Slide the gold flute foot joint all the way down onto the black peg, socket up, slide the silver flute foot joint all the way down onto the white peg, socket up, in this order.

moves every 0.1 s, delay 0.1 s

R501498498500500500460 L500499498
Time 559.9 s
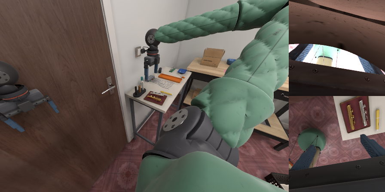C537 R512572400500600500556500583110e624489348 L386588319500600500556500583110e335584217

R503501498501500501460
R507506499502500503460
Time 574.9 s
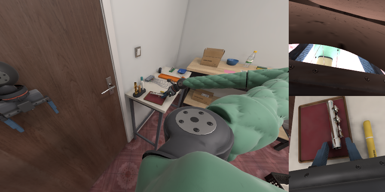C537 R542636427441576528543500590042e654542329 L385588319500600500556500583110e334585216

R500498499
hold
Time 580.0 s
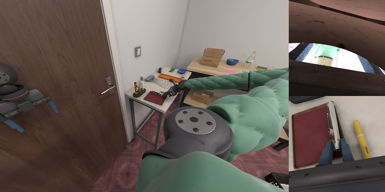C537 R544635431441571538554500584021e655540327 L385588319500600500556500583110e334585216

R500469499499502501500
R499467500495505501500
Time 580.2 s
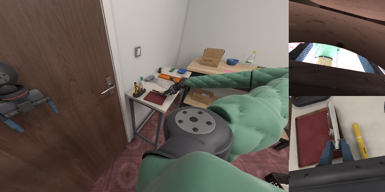C537 R544629431441571538554500584021e656539325 L385588319500600500556500583110e334584216

R497465502491508501500
R493464506486512501500
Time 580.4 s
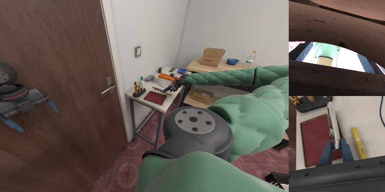C537 R544622431442572537557503582021e656536323 L385587319500600500556500583110e334584217

R490464510481516501500 L500499499
R487464514476521502500
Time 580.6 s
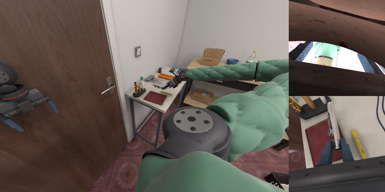C537 R543615433445576535564511576021e654531325 L385587320500600500556500583110e334584217

R485464516473525502500
R482465517470526502500
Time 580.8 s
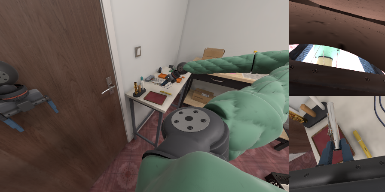C537 R540608436449581529574525562021e650525331 L385587320500600500556500583110e334584217

R480465519469528502500e474493545
R479467521468528502500e473499547
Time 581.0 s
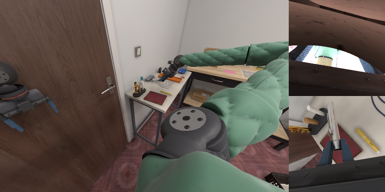C537 R537601440453586520584537540021e646520338 L385587319500600500556500583110e334584217

R479469522468528502500
R478473523468528502500
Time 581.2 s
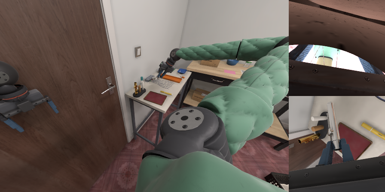C537 R532594445455589509589544511021e641520347 L385588319500600500556500583110e334584216

R477476523469529502500
R478480521469528502500
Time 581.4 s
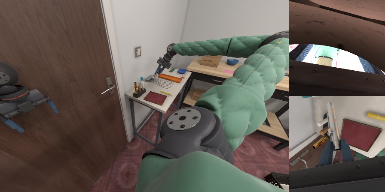C537 R528589450454589496587545481021e635520356 L385588319500600500556500583110e334585216

R479484520469528502500
R480489519471526502500
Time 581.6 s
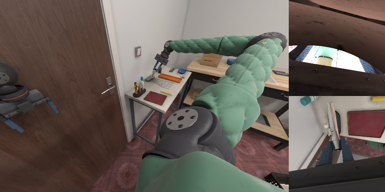C537 R523585455451586485580538453021e629522364 L385588319500600500556500583110e335584216

R481493518473525502500
R484496515478521502500
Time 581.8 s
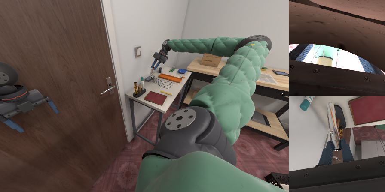C537 R518582459446581477568525431021e624525370 L385588319500600500556500583110e335584216

R487497513481517501500
R490497509487512501500
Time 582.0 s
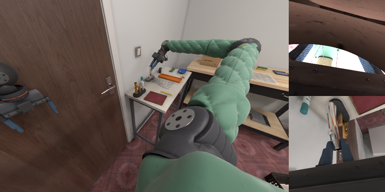C537 R515582463441576472555512417021e621528374 L386588319500600500556500583110e335584215

R493498506492508501500
R497498503496504501500
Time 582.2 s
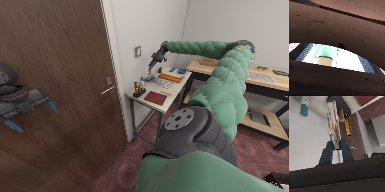C537 R512582465438572469547503412021e619531377 L386588319500600500556500583110e335584215

R499498500
hold
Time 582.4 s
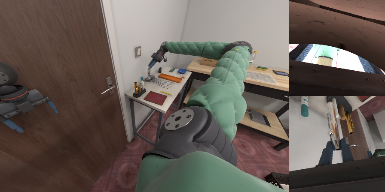C537 R512582467436570469544500410021e618531378 L386588319500600500556500583110e335584215

hold
hold
hold
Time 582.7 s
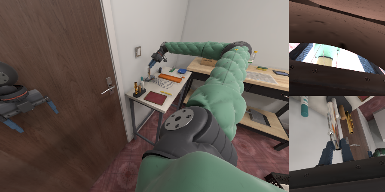C537 R511582467436570469544500410021e618532378 L386588319500600500556500583110e335584215

hold
R501497498
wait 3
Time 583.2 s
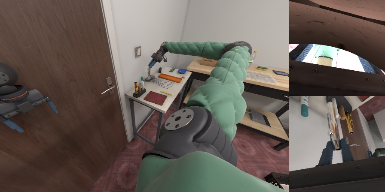C537 R511582466436570469544500410021e618531378 L386588319500600500556500583110e335584215

R495498494
R488498489
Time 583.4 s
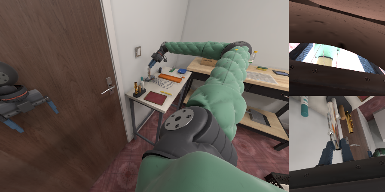C537 R511582466436570469544500410021e618531378 L386588319500600500556500583110e335584215

R481498485
R476498483
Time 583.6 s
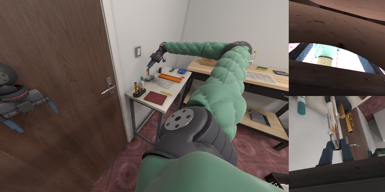C537 R508582464436570469544500410021e618531378 L385588319500600500556500583110e334584215

R476499482
R478500483
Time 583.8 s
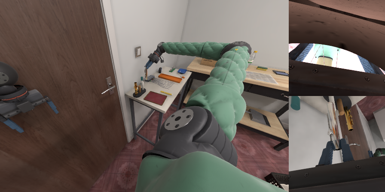C537 R502582460436571469544500410021e618532378 L385588319500600500556500583110e335584215

R485501488
R491502493
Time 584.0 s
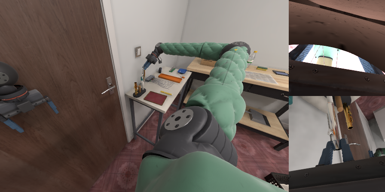C537 R498583457436571469544500410021e617532379 L386588319500600500556500583110e335584216

R496503495
R499503497
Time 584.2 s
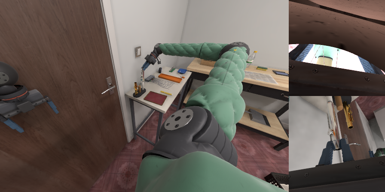C537 R496584456436570469544500410021e617532379 L386588319500600500556500583110e335584216

R500504498
R500505498
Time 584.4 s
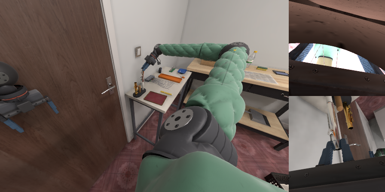C537 R496585456436570469544500410021e617532379 L386588319500600500556500583110e335584216

R501508498
R501510499
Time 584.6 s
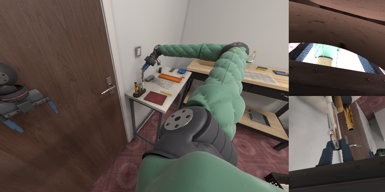C537 R496587456436570469544500410021e617533379 L386588319500600500556500583110e335584216

R501514499
R500518499
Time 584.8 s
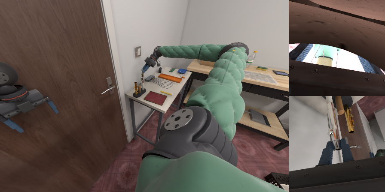C537 R496589456436570469544500410021e617533379 L386588319500600500556500583110e335584216

R500522498
R501523498
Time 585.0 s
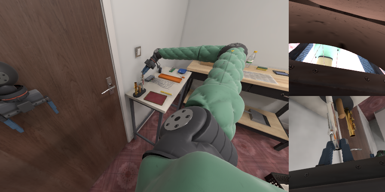C537 R496594456436570469544500410021e616534380 L386588319500600500556500583110e335584216

R501523498
R500521498
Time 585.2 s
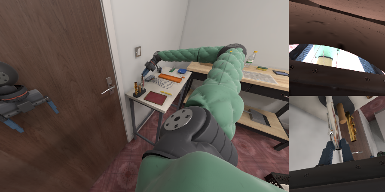C537 R496600456436570469544500410021e616534381 L386588319500600500556500583110e335584216

R500516498
R501512499
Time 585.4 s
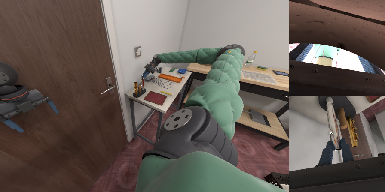C537 R496605456436570469544500410021e615535381 L386588319500600500556500583110e335584215

R501507499
R501502498
